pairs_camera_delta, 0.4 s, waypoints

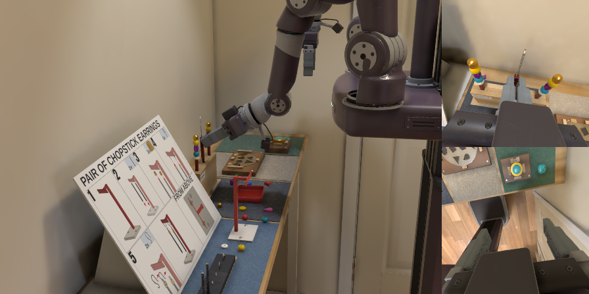R 284 -250 1699, 3 95 32, 23 -32 92, 94. L -36 -17 1424, -82 45 35, 23 -31 92, 7. Base. Camera 1389, -2 -95 -31

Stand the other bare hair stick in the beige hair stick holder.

R: position x=+1 y=+3 z=+1 rotation rx=+0.1 ry=+0.0 rz=+0.1 | L: position x=+0 y=+4 z=+1 grip=-7 | base forward=+0 left=+0 turn_left=+0.0
